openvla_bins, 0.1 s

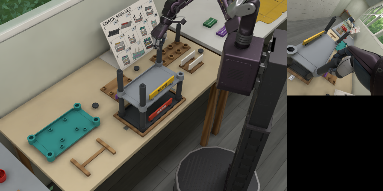R 79 -244 1808, -3 71 71, -65 52 -55, 20, tips 13 23 104, 21 56 105, 5 56 105, -8 36 47, -19 35 43. Base. Camera 1405, 1 -70 -71

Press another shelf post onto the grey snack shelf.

128 129 129 128 128 128 17 127 123 131 128 130 129 128 130 130 128 128 128 128 128 128 128 128 128
